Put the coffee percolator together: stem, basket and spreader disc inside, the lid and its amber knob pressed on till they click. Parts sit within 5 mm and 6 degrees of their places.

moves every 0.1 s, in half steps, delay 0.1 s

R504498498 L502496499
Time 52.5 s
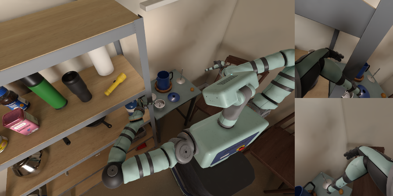C554 R589651415446558561575500566081t513490603i518589604m503590605e662602364 L484679377570539559565498424081t513510603i518411604m503411605e453646263

B500500503
B499501511
B498503522
R500496496 B497504533
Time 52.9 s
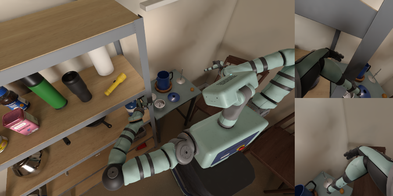C554 R585652416444558559572500569081t513490603i518589604m503590605e660602366 L482679373568539562568498427081t513510603i518411604m503411605e454646258

B496504543
B495505552
B494506560
B493507567
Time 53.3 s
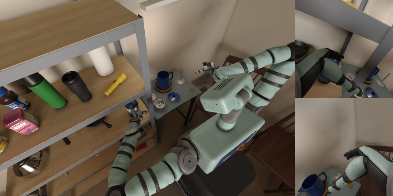C554 R566651412435558549561500579081t513490603i518589604m503590605e648602375 L471679354558539572578498438081t513510603i518411604m503411605e461646236

B493507572
B493508575
B492508577
B492508578
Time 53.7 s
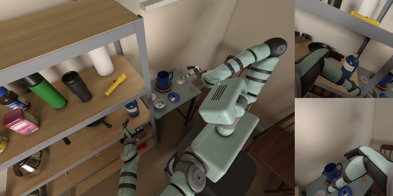C554 R540651401426558534541500591081t513490603i518589604m503590605e629602384 L461679324540539583590497457081t513510603i518411604m503411605e478646207

B493507577
B493507573
B493507568
B494506562
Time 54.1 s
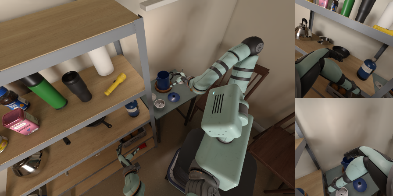C554 R518651386420558516520500598081t513490603i518589604m503590605e608602389 L458679292521539590598498479081t513510603i518411604m503411605e501646182

B495505555
B496505546
B496504536
B497503525
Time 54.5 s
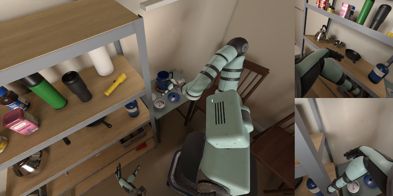C554 R506651373419558504505500600081t513490603i518589604m503590605e595602389 L460679272507539592600498493081t513510603i518411604m503411605e518646170

B499502515
hold
hold
R502498504
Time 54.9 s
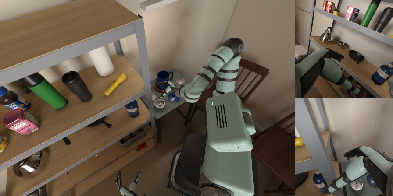C554 R504651371419558502503500600081t513490603i518589604m503590605e592602389 L460679268505539592600497496081t513510603i518411604m503411605e521646167

hold
hold
hold
hold
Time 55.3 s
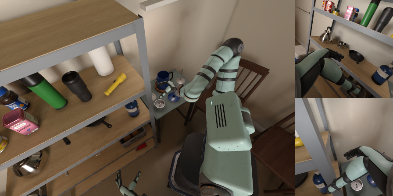C554 R504651371419558502503500600081t513490603i518589604m503590605e592602389 L461679268505539592600498496081t513510603i518411604m503411605e521646167

hold
R502502519499502498500t500501501i500499501m500498500e499512518
R502506539499502494500t500507501i500493501m500493500e503522531
R502514563499504487500t500511501i500488501m500488500e512530541
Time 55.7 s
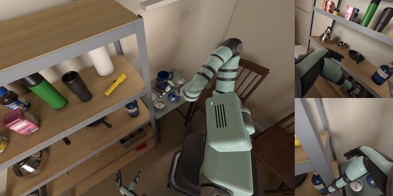C554 R504652375420560503504500600081t513492604i518586605m503588605e592604393 L460679268505539592600498496081t513510603i518411604m503411605e521646167

R504518582499506483500t500514501i500489500m500488500
R507522593498506481500t500513500m500488500
R510524599498506481500t500512500i500493499m500488500
R512528600498508481500t500505500i500490500m500489500
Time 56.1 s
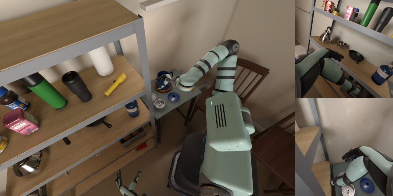C554 R505658394429571504508502600054t513507605i518574605m503573605e598614403 L461679268505539592600498496081t513510603i518411604m503411605e521646167

R514528599500508480500t500506500i500495500m500495500
R519528599500508480500i500495500m500497500e519558542
R522530597500508480500t500504500e519564542
R526532596500508480500t501514498i500491499m500495499e518538520
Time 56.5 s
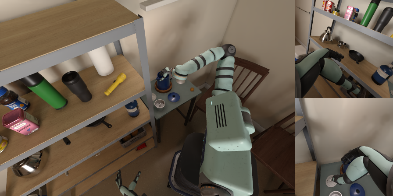C554 R508665416441581506513501599042t513512605i518567605m503567605e602627413 L461679268505539592600498496081t513510603i518411604m503411605e521646167

R531534593500508480500t500502500i500498500m500499500e520500495
R537532591500508480500t500499500
R542532588500508480500i500503500
R546534587500508480500i500502500
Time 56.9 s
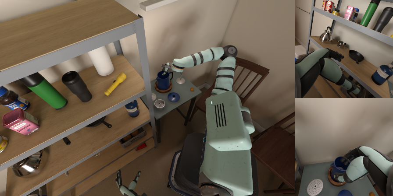C554 R516674436454589508518500598037t513515604i518565605m503565605e606626411 L461679268505539592600498496081t513510603i518411604m503411605e521646167

R548536586500508480500t500498500
R551538582500508480500
R555540578500508480500
R561538576498508481500
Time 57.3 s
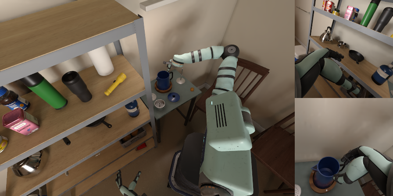C554 R527683454468594509523499597039t513513604i518565605m503565605e606625410 L461679269505539592600498496081t513510603i518411604m503411605e521646167

R565538571499508478500
R567538566499508478500
R569540565500508480500
R574542561500508480500
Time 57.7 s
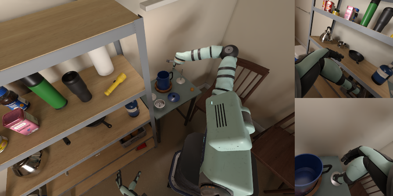C554 R541693469483598508528497596040t513513604i518566605m503565605e605626411 L461679268505539592600498496081t513510603i518411604m503411605e521646167

R576542556500508480500
R575540549500506480500
R570536543499506483500
R555526530500506487500
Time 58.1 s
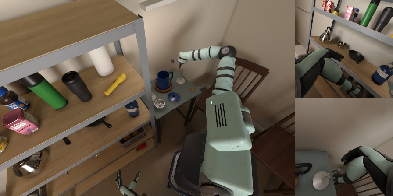C554 R558702481498600507532494595040t513513604i518566605m503565605e605629413 L461679269505539592600498496081t513510603i518411604m503411605e521646167

R539516518500504491500
R521506508500502496500
hold
hold
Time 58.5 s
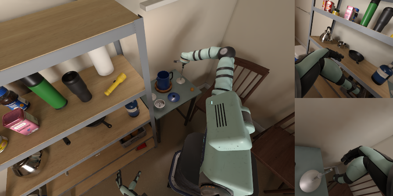C554 R563705484502600507533493594040t513513604i518566605m503565605e605630413 L461679269505539592600498496081t513510603i518411604m503411605e521646167

hold
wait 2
R503494497
hold
hold
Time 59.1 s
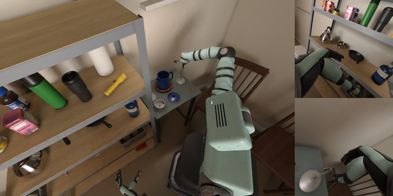C554 R563705483502600507533492594040t513513604i518566605m503565605e605629413 L461679269505539592600498496081t513510603i518411604m503411605e521646167

hold
R498508501t500505500i500495500m500495500
R497520503
R496526506t500505500i500495500m500495500
R495528504t500504500i500495500m500495500
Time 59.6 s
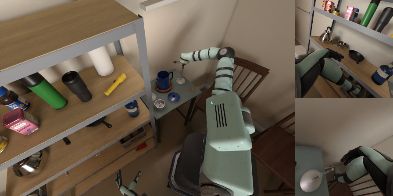C554 R562708484502600507533492594032t513517604i518562605m504561605e604633415 L461679268505539592600498496081t513510603i518411604m503411605e521646167

R497528503t500504500i500495500m500495500
R499528503t500504500i500495500m500495500
R500526500t500504500i500495500m500495500
R501520497t500504500i500495500m500495500
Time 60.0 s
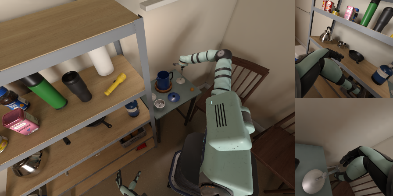C554 R561715485502600507533493594023t513521604i518556605m504556605e604638418 L461679269505539592600498496081t513510603i518411604m503411605e521646167

R501510497t500504500i500495500m500495500
Rt500504500i500495500m500495500
Rt500504500i500495500m500495500
R502496499t500505500i500495500m500495500
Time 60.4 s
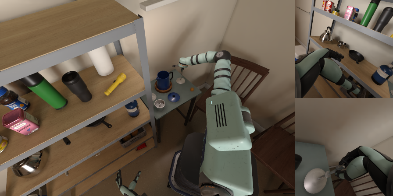C554 R561717485502600507533493594013t513525605i518550605m504550605e604639418 L461679269505539592600498496081t513510603i518411604m503411605e521646167

Rt500505500i500494500m500494500
Rt500505500i500494500m500494500
Rt500505500i500495500
Rt500502499m500499499
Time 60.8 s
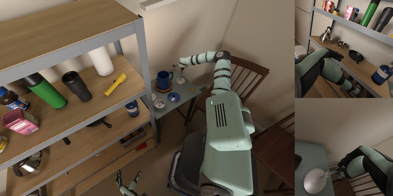C554 R561717485502600507533492594002t513530605i518545606m503544606e604639418 L461679269505539592600498496081t513510603i518411604m503411605e521646167

Rt500505498i500496498m500499498
R500492500
R499486503500498500500t500506499i500497499m500497499
R498474510500496500500
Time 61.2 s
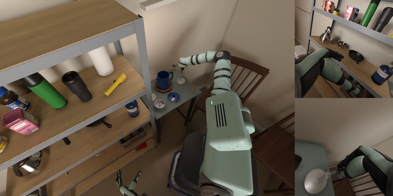C554 R561717485502600507533493594000t513530604i518540605m503544605e604639418 L461679269505539592600498496081t513510603i518411604m503411605e521646167

R496462515500492500500
R492446521500490500500
R488432527500488500500
R485422531500486500500
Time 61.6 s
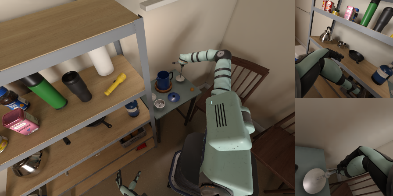C554 R559708490502600507527493596000t513531605i518540605m503544606e604636417 L461679269505539592600498496081t513510603i518411604m503411605e521646167

R483414534502484499500
R477410530503482501500
R471412524501482502500
R464416512500482500500
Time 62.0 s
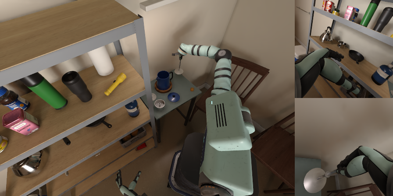C554 R554689497501600508514492599000t513531605i518540605m503544606e603637418 L461679269505539592600498496081t513510603i518411604m503411605e521646167

R455424498502480499500
R445440481502478499500
R438452465500478500500
R431466450500476500500
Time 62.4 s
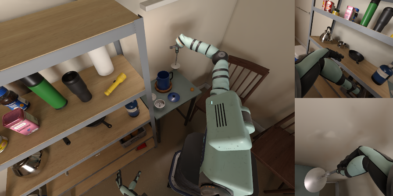C554 R544675495500600508499492600000t513531605i518540605m503544606e600643421 L461679269505539592600498496081t513510603i518411604m503411605e521646167

R431480439501474502500
R432490432501474502500
R435496431500474500500
R442498436500478500500
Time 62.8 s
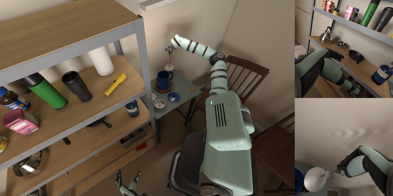C554 R528671482499600508480492598000t513531605i518540605m503544606e598645421 L461679269505539592600498496081t513510603i518411604m503411605e521646167

R448500443498480501500
R460500455498484501500
R471500465498488501500
R483498477501492502500
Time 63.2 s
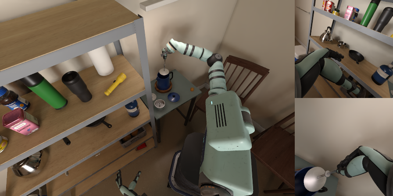C554 R517672471498600508467492594000t513531605i518540605m503544606e595647423 L461679269505539592600498496081t513510603i518411604m503411605e521646167

R492498486501496502500
R497498493498498501500
hold
hold
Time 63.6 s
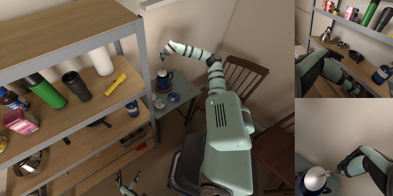C554 R515672469497600507464492593000t513531605i518540605m503544606e594648423 L461679269505539592600498496081t513510603i518411604m503411605e521646167

hold
R504500498499500498500
R504502498
R504504498500500496500
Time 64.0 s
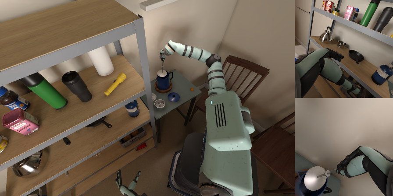C554 R515673469498600506464493593000t513531605i518540605m503544606e594648423 L461679269505539592600498496081t513510603i518411604m503411605e521646167

R504504498500500496500
R504504498498500496500
R504506498498500496500
R504514498
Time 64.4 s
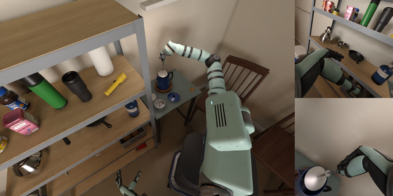C554 R515674469501600506464495593000t513531605i518540605m503544606e593649423 L461679269505539592600498496081t513510603i518411604m503411605e521646167

R503528497
R503544497
R502558499
R502570499
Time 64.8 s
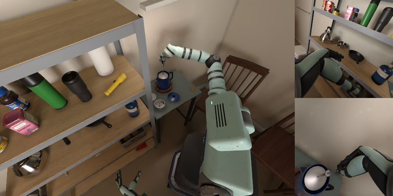C554 R515683469502600506464495593000t513531605i518540605m503544606e595650423 L461679269505539592600498496081t513510603i518411604m503411605e521646167

R502578499
R502582499
R504580498
R504572498
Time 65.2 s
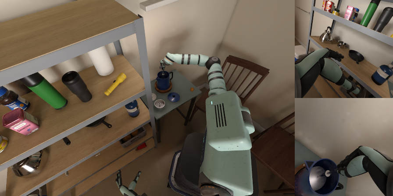C554 R515701469502600506464495593000t513531605i518540605m503544606e596656424 L461679269505539592600498496081t513510603i518411604m503411605e521646167

R502560499
R501544497
R501528497
R503520497
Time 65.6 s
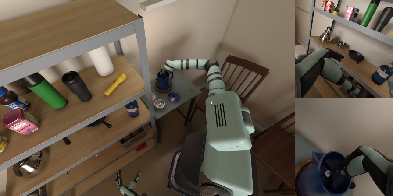C554 R515713469502600506464495593000t513531605i518540605m503544606e595661424 L461679269505539592600498496081t513510603i518411604m503411605e521646167

R504516498
hold
hold
R502498499
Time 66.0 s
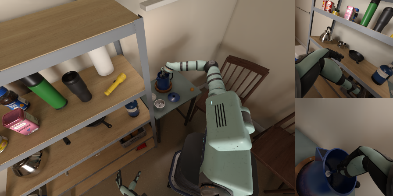C554 R515716469502600506464495593000t513531605i518540605m503544606e595662425 L461679268505539592600498496081t513510603i518411604m503411605e521646167

hold
Rt501504499i500499500
R502500499t500501500m500499500
Rt500499500i500501500m500501500
Rt500498500m500502500
R502496499t500498500i500502501m500502500
R502480499t500497500i500503501m500503500
R501458497t500495500i500508501m500506500
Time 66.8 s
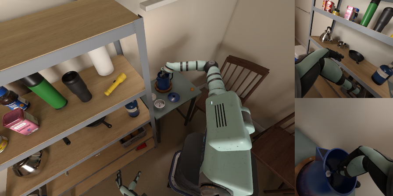C554 R515716469502600506464495593002t513529605i518542605m503546606e595662425 L461679269505539592600498496081t513510603i518411604m503411605e521646167

R499432487t500490500i500516501m500511500
R497416473499498498500t500486499i500518500m500513499
R492426444499486498500t500487499i500517499m500514499
R487448418498474501500t500492499
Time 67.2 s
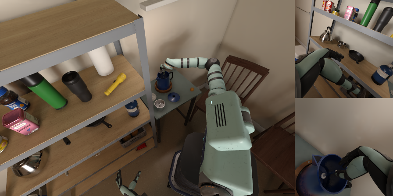C554 R514702464502600506462495592026t513519605i518557606m503558605e596653423 L461679269505539592600498496081t513510603i518411604m503411605e521646167

R484472402497466499500t500497500
R482490394496464500500
R480500393496464500500
R481508395496462500500
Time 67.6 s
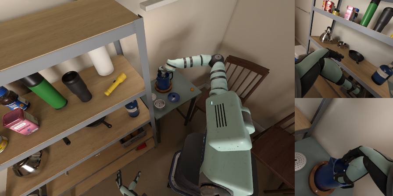C554 R510697443501600505440497580038t513514604i518565605m503565605e599647422 L461679268505539592600498496081t513510603i518411604m503411605e521646167

R482522398496462500500
R483536400496464500500
R484554411496464500500
R485570423496462500500
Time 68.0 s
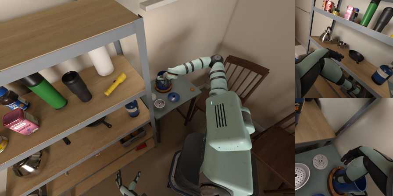C554 R506703421501600503421498561038t513514605i518565605m503565605e596653423 L461679268505539592600498496081t513510603i518411604m503411605e521646167

R490584439496462500500
R493592455496464502500
R498596472498464501500
R500592485497466499500e499562498
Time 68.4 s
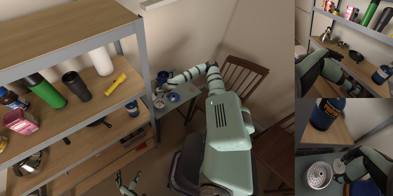C554 R503723409500600501407500536038t513514605i518565605m503565605e595667425 L461679268505539592600498496081t513510603i518411604m503411605e521646167

R501572493497476499500e505552498
R501546497498484501500
R502522499
hold
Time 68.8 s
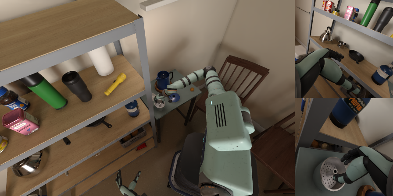C554 R503737408501600500402500520038t513514605i518565605m503565605e595674424 L461679269505539592600498496081t513510603i518411604m503411605e521646167

hold
hold
hold
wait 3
R501506502t500506500i500496500m501495500
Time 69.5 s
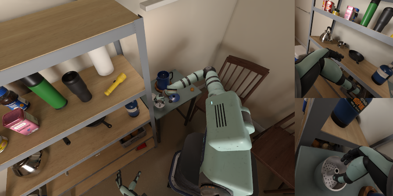C554 R503738408500600500402500520038t513514605i518565605m503565605e595674424 L461679268505539592600498496081t513510603i518411604m503411605e521646167

R502516504
R502520504i500496500
R502522504t500505500i500496500m500496500
R501522502t500504500i500496500m500496500
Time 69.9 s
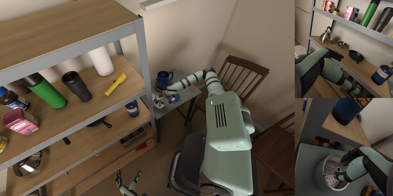C554 R503742409500600500402500520028t513520605i518560605m504560605e595678424 L461679268505539592600498496081t513510603i518411604m503411605e521646167

R502518499t500504500i500496500m500496500
R502510499t500504500i500496500m500496500
Rt500504500i500496500m500496500
Rt500504500i500496500m500496500
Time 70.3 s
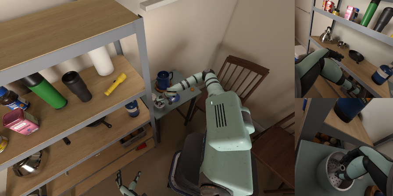C554 R503745409500600500402500520018t513524605i518555605m504555605e594680423 L461679268505539592600498496081t513510603i518411604m503411605e521646167

Rt500505500i500496500m500496500
Rt500505500i500496500m500496500
Rt500505500i500496500m500496500
R502494499t499500500i500496500m500495500
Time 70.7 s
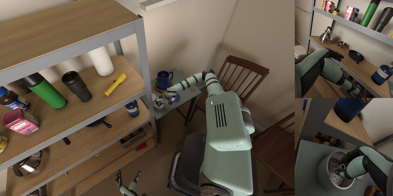C554 R503745409500600500402500520011t513528605i518552605m504551605e594680423 L461679268505539592600498496081t513510603i518411604m503411605e521646167

R502478499500502500500t500503499i500499500m499500500
R502458499500506500500t500506498i499498499m500500499
R502432504500514500500
R503408507500518500500t500507498i499497499m500498499
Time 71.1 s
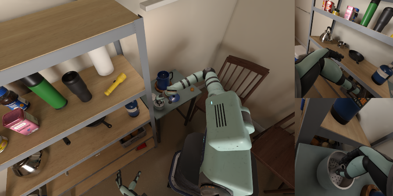C554 R503737409500600500403500526010t513529605i518551605m503551605e595674424 L461679269505539592600498496081t513510603i518411604m503411605e521646167

R506398517500520500500i500496499
R507396530500522500500t501505499
R510402546500522500500
R514410560500522500500
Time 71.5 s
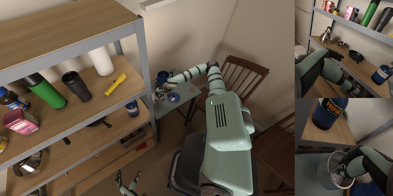C554 R504715416500600500409500541009t513529605i518551605m503551605e597658424 L461679268505539592600498496081t513510603i518411604m503411605e521646167

R518424573500522500500
R519438586500522500500
R522456596500522500500
R521470600500522500500
